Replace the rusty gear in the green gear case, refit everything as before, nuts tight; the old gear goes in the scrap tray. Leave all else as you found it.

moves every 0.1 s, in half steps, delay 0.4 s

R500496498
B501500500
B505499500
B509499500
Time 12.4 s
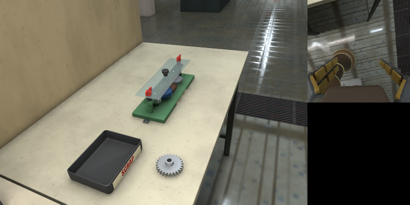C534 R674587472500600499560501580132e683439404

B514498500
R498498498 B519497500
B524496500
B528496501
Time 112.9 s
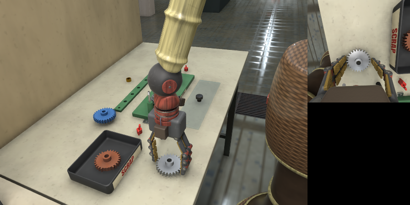C534 R502638378500600500412500547082e546473388

Re476496497
Re476496497
R504494501
R504476501
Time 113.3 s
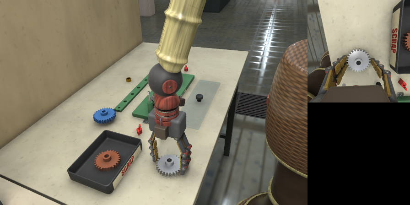C534 R502638378500600500412500547082e546474388

R504450503
R500414508
R501388523
R503384546
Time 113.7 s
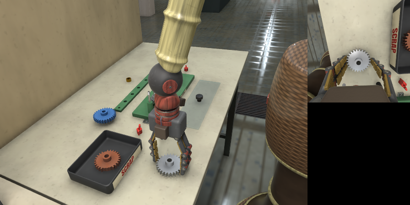C534 R503638378500600500412500547082e544473387

R502396568500498500500
R503424593
R504444607
R506468618
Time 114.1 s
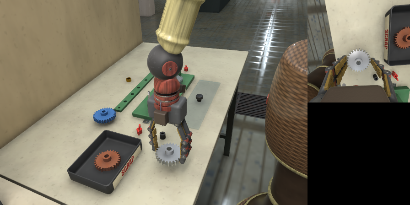C534 R503625380500600500412500547082e551462390

R505480622502498500500
R507490624
R505492622502498500500
R505494622
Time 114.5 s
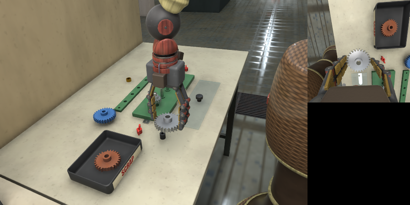C534 R503610394500600499411500546082e560450402

R507494624
R507494624502498500500
R507494624
R507496624
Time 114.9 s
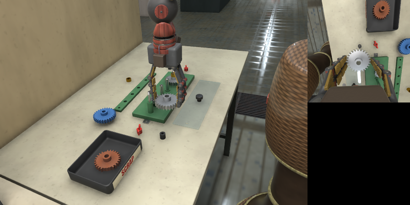C534 R504607421500600499411500545082e561449415

R507498624
R507500624
R505506622502498500500
R506518609
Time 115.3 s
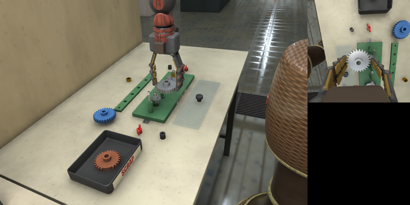C534 R505607446500600499410501544082e562451428

R506530589
R503532556
R501526525
R501516506
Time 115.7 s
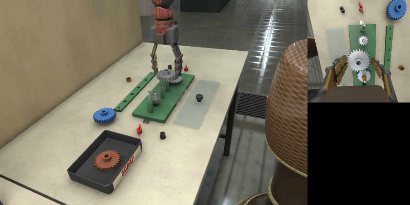C534 R506608470500600499410501544082e562455442

R504508501
hold
hold
hold
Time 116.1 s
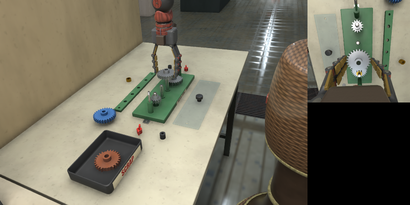C534 R507615483500600499410500543082e560461450

R502494500
hold
R502496498
R502500498
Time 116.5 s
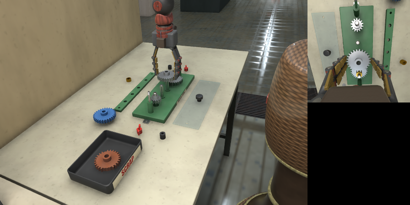C534 R507617483500600500410500543082e559463450

R504508499
R502512500
R502520500
R502528500
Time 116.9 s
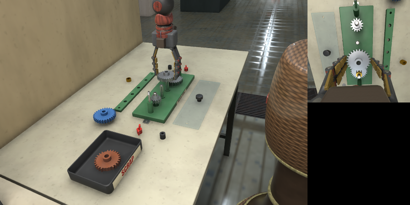C534 R507618483500600500410500543082e559463450

R502532500
R502530500
R502530500
R502528500
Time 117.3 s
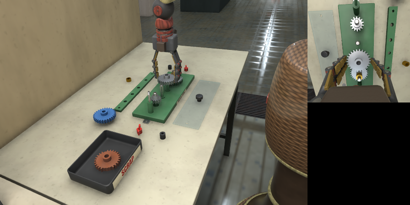C534 R507622483500600500410500543082e558465451

R502520500
R502510500
hold
hold
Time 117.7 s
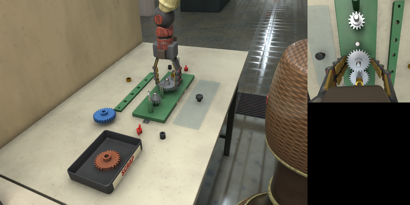C534 R507630483500600500410500543082e555471453

R502500500500500500512
hold
hold
hold
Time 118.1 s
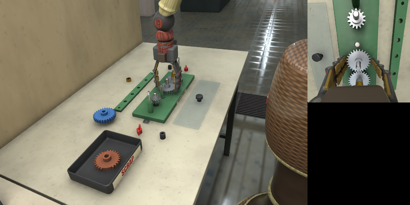C534 R507632483500600500410500543082e554473454

hold
hold
R506486499
R504468501
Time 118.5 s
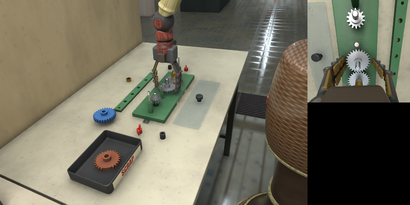C534 R506633483500600500410500543091e553474454

R502442500
R502416500
R497412505
R482426517
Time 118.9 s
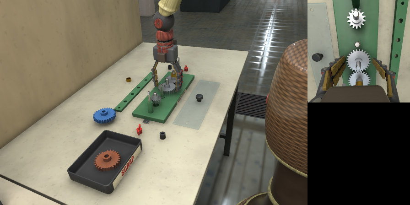C534 R507632483500600500410501543094e554473454

R460454535500500500500
R436478554
R421492567
R416496570
